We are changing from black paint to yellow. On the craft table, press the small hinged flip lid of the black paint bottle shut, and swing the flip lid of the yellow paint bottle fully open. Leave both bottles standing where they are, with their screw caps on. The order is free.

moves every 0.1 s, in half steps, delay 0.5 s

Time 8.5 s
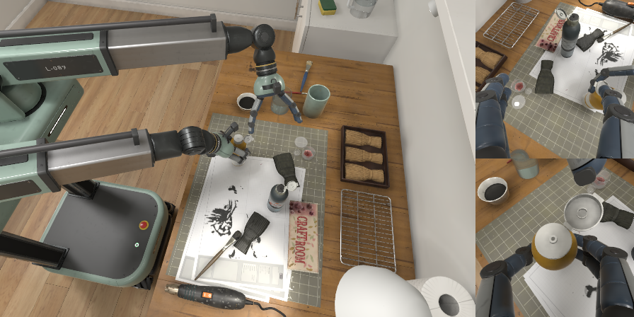C562 R500694364548579539563500422044t500469645i512529646m488531646e448640332 L528670371520577439403506476126t500575645i512426647m488426647e492621403

Rt500498500i500502500m500502500 L522484482500480498500
Rt500496500i500504500m500504500 L529480475498476498500
R493496493t500491500i500512500m500511500 L535480469498474498500
R485496486t500482500i500518500m500517500 L538482468498474498500
R473492471t500487500i500515500m500513500 L538484468498474498500
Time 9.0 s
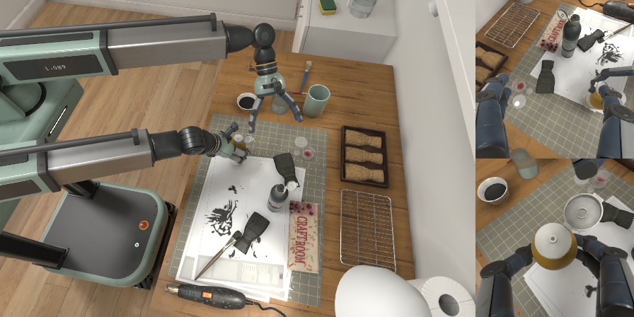C562 R500694364548579539563500422046t500468645i512529647m488531647e448640332 L529669371521577439404505473126t500575645i512426647m488426647e491620403

R463488454 L536486465498474498500
R461480428i500503500 L536488463498474498500
R468476404 L536490463498474498500
R491474389 L536494463498474498500
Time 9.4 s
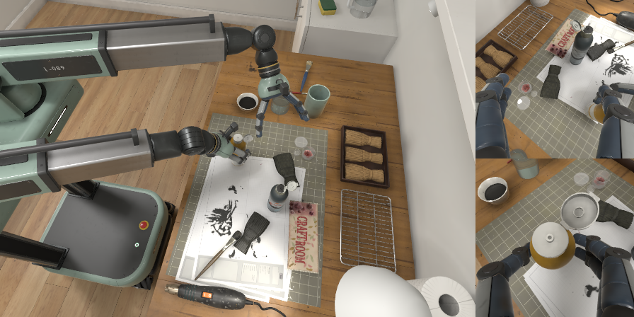C562 R499693363548579539563500422066t500458646i512540647m488541647e447639331 L535666367530576442409506460126t500575645i512426647m488426647e491618398

R514474383 L536498463498474498500
R538476383 L536502465498474500500
R554480385 L534504463498474500500
R568482390 L534508463498474498500
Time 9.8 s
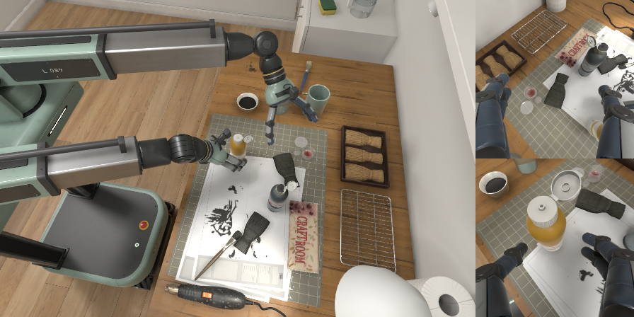C562 R494691353548579539563500422080t500451645i512548647m488548647e441637322 L541665361539575447415506447126t500575645i512426647m488426647e492617391

R575486395 L534512463498474498500
R581492400 L532520467498474498500
R584498408 L527526471498474498500
R576508427 L520530478500476498500
